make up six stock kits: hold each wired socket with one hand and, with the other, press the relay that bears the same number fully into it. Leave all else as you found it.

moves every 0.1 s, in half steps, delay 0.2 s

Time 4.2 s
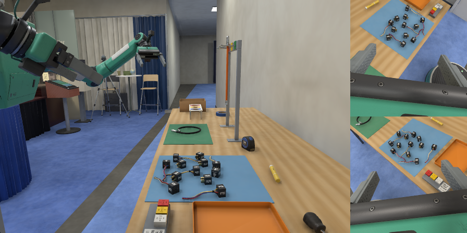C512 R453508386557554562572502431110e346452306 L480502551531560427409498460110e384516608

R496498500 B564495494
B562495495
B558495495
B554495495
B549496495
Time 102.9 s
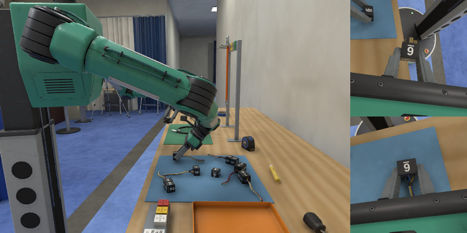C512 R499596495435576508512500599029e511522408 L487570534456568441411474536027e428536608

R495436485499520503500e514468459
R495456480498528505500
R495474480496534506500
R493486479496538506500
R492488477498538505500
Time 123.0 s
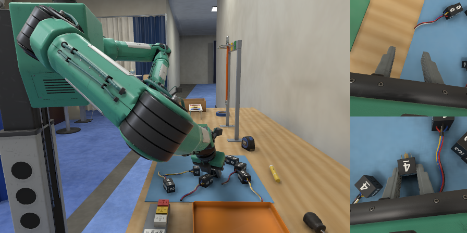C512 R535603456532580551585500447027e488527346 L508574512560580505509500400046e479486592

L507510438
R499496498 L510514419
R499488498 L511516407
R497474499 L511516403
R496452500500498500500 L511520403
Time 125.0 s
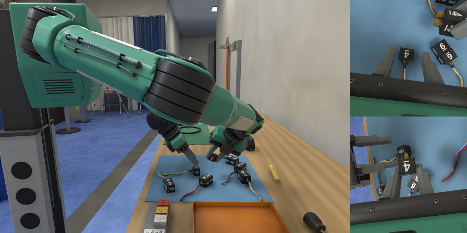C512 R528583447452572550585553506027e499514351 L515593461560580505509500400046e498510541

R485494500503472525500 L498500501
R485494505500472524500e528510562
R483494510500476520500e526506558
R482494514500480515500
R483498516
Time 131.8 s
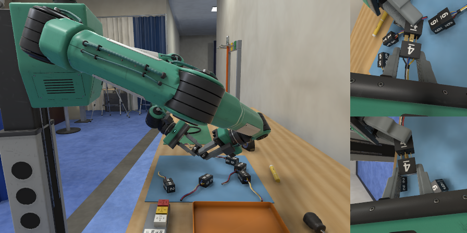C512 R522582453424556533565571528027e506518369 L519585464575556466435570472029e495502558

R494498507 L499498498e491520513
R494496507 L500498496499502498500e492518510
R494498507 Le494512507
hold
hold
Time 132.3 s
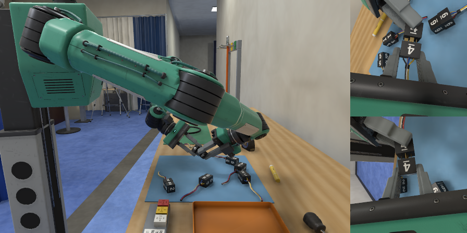C512 R521582454424557533565570528027e506518370 L519585464576556466435571472029e493506561

hold
R493496510503498503500 L499498494497504499500
R491496513 L501496493
R490496518503506501500 L502496490500498500500
R488496518500512500500 L501496488502494499500
R490496516503502501500 L501496487499502498500
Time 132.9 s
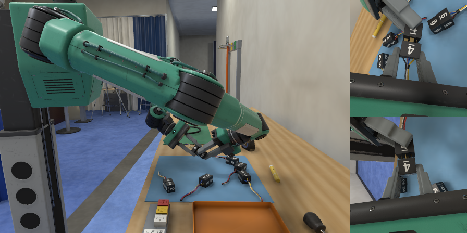C512 R521582454424556533565571529027e506519370 L519585464575556466435571472029e493506561

R491496515507490501500 L503496488495514498500
R490496518503498501500 L504496489497506497500
R490496518500510500500 L502498490500492500500
R489496514503504501500 L501496487497500499500
R491496513506492504500 L502496486495512498500
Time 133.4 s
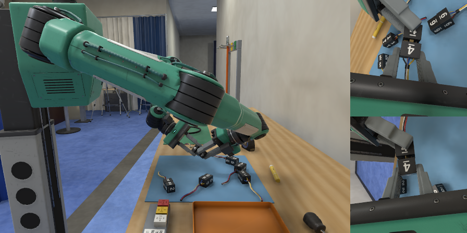C512 R521582455425557533565570528027e506519370 L518585464576557467435571472029e494506560

R491496515503500503500 L504496489497506499500
R490496518500510500500 L502496490502494499500
R491496513503504501500 L501496488499500498500
R491496513507492501500 L502496486495512498500
R491496515503500501500 L504498489497506499500
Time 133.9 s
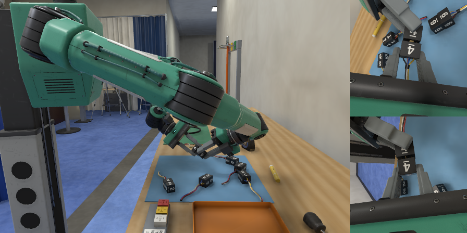C512 R521582455425556534565571527027e506519370 L518584464576557468435571472029e494506561

R490496516500510500500 L502498490500492500500
R491496513503502501500 L501496488499498498500
R491496513506492504500 L502496486495512498500
R492496517503500501500 L504496489497506499500
R490496518500510500500 L502498490500494500500
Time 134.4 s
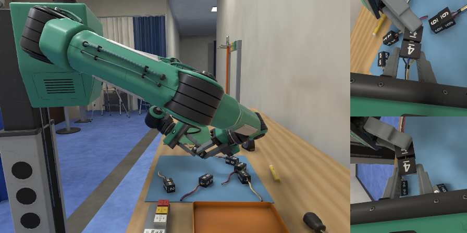C512 R521582455424556533565571529027e507520371 L518584464576556467435571473029e493506562

R489496514503502501500 L501496487499500498500
R491496513507492501500 L502496486495512498500
R491496515504500500500 L504496489497504499500
R490496516500510500500 L502498490500492500500
R489496514503504501500 L501498488499500498500
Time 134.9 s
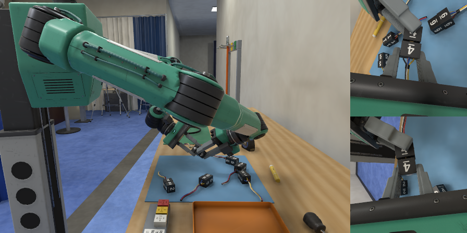C512 R521582455424556532564570530027e506520371 L519584464575556464434571474029e493506561

R491496513505492502500 L503498488495512498500
R492496517503498503500 L504496489497506499500
R490496518500510500500 L502498490500492500500
R489496514503504501500 L501498488499500498500
R490496511507492501500 L502496486495512498500
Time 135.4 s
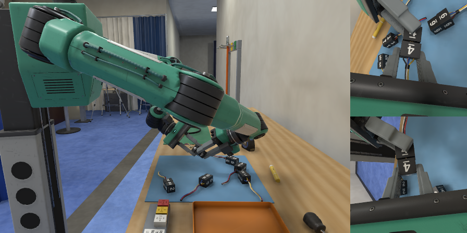C512 R521582456425556534565571528027e506520370 L519585464576556467435571472029e494506561

R491496515505498502500 L504496489497506499500
R490496516500510500500 L502498490500492500500
R489496514503504501500 L501498488499500498500
R491496513505492502500 L502498486497512497500
R491496515503498503500 L502498490497504499500
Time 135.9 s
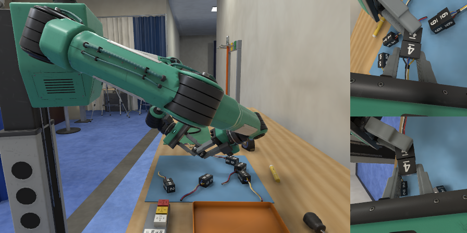C512 R520582456425556534565570528027e506520370 L518584464576556467435571472029e493506561

R490496518500510500500e500498496 L502498490500492500500
R491496513503504501500 L501498488500500500500
R491496513505492502500 L503496488495512498500
R491496515503500503500 L502496490497506499500
R490496516500510500500 L500496491500494500500
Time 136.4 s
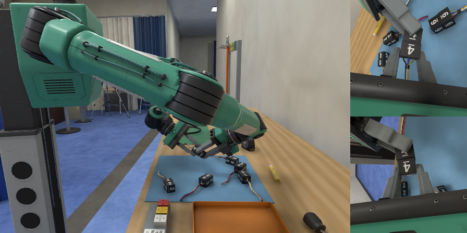C512 R520582456424556533564571530027e507519371 L518584464575556465435571473030e493506562

R491496513503502501500 L503496488499500498500
R492496512505492502500 L503496488495510498500
R491496515504500500500 L502498490497504499500
R490496516500510500500 L500498491500494500500
R491496513503502501500 L501496488500500500500
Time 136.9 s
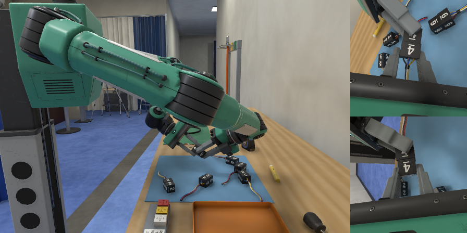C512 R520582456424556533564571529027e507520371 L518585464575556465435571473030e493506561

R492496512505492502500 L503496488496510500500
R491498513503500501500 L504498489497504499500
R489498514499510498500 L500498491500494500500
R491496513502502499500 L501496488499500498500
R492496512505492502500 L504496489495510498500
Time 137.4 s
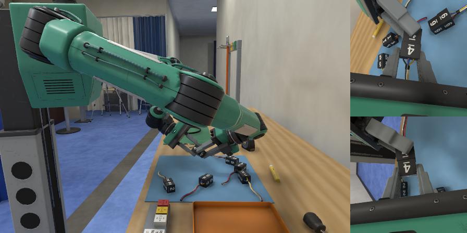C512 R520582456424556533565571529027e506520370 L518585464575556466435571473030e494506561

R491498515503500503500 L503498492497506499500
R491498513500510500500 L500498491503494501500
R490496511500506500500 L501496488502496499500
R492496510503500501500 L502496490497502499500
R493496510503498501500 L502498495
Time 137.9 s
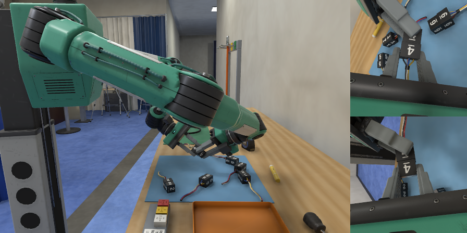C512 R520582457425556534565571528027e506520370 L518585464576557468435571472030e494506560

R496498506 L501498497
R497498499500498500500 L498498501500502500500
R499498494 L497498503
L495500504
R500498496499496498500 L496500506500500500500
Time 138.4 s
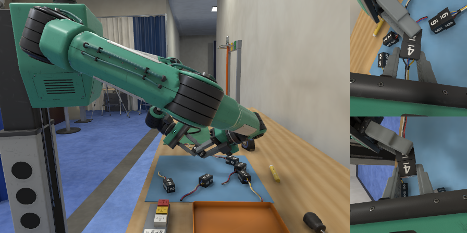C512 R520582457424556534565571528027e506520370 L519584464575556467435571472029e494506561

R500498496
hold
hold
R498498501500500500500
hold
hold
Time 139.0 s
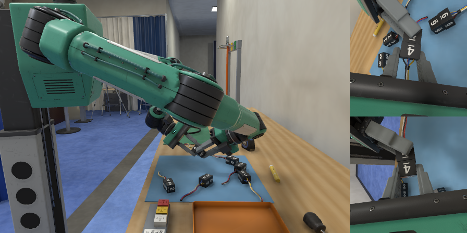C512 R520582457424556534565571528027e506520371 L519584464576556467435571472029e493506561

hold
R498498501500500500500
hold
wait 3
R497498499500500500519
hold
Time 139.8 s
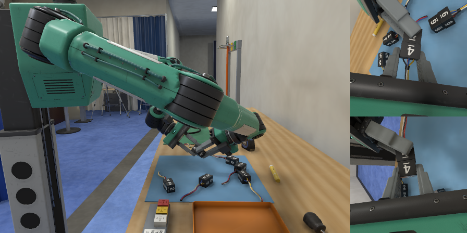C512 R520582457424556534565571528027e506520371 L518585464575556466435571472029e493506561

hold
R498498501
R505494496499498498500 L493496503
R515486489 L482492513497500503500
R529474481499498498514 L472490517494498511500
R541460475 L471492513491496519500
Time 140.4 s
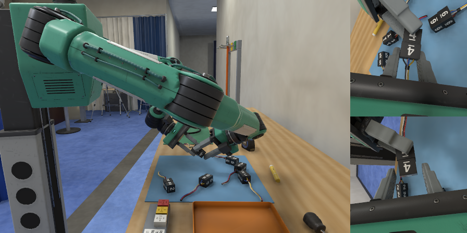C512 R521582456424556534565571529046e507519371 L517584465575557466435570472029e493506563

R547442468 L469496505486496524500
R541426460 L467500504484496527500
R532420455 L463502501483496530500
R522424455 L461504500483496532500
R516448462 L460508498483496532500
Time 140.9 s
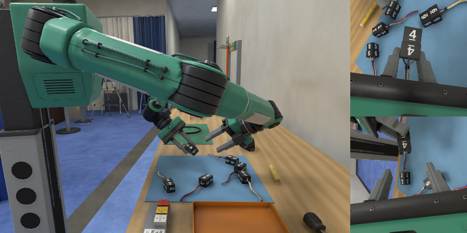C512 R532568448425557533565570529060e508511367 L510584467564567462423552463029e490504570

R510480474 L462510498483496532500
R504500485 L463512497483496532500
L466514498483496532500
L466518498483496532500
L468526497483494532500
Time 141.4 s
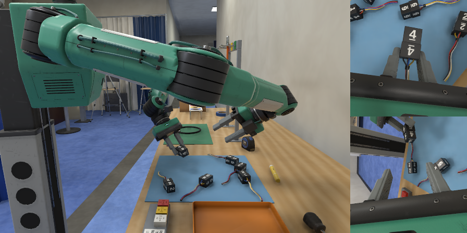C512 R535560440424557533565570529060e508508363 L500587467544577454414522454029e487504576

L474542496486496524500
L484562498494498511500
L491566500
L496556500
L498538501
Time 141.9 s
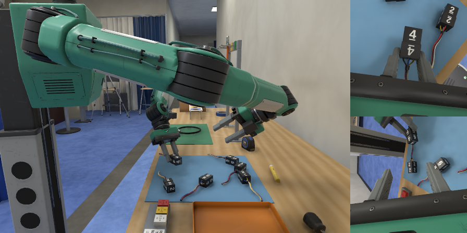C512 R535560440424557533565570529060e508508363 L494598466530579447413500450029e483513577

L498520501
L498506501500500500514
hold
L501502502
hold
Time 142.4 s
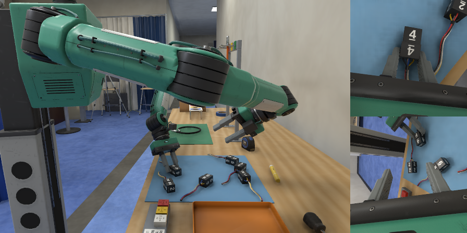C512 R535560440424557533565570529060e508508363 L493605466530579447413499451043e482517577

L501494502
L501482502500500500500
L500462500500500500517
L496440502
L494420507e507444521
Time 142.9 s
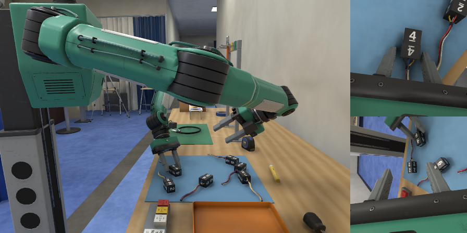C512 R535560440424556533565570529060e508508364 L494602466530579447413500450044e483514577

L494408516
L495408524
L494416527
L494442525
L495474518
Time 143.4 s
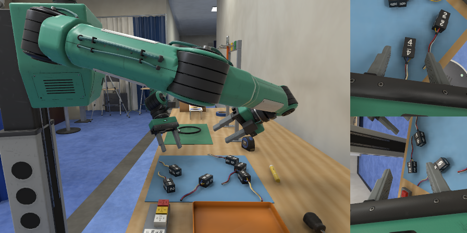C512 R535560440424557533565570529060e508508363 L493578471530579447413500450060e484496584

L497496512
hold
hold
hold
hold
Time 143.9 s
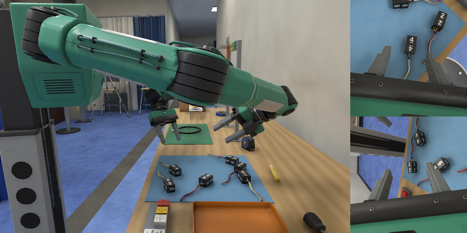C512 R535560440424557533565570529060e508508363 L493577473530579447413500450060e482493586

hold
hold
hold
hold
hold
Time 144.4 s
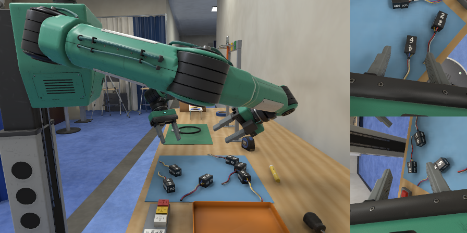C512 R535560440424557533565570529060e508508363 L493577473530579447413500450060e482493586

hold
hold
hold
hold
hold
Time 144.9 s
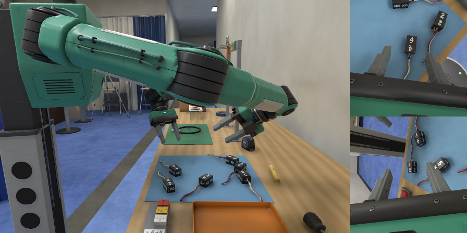C512 R535560440424557533565570529060e508508363 L493577473530579447413500450060e482493586

done
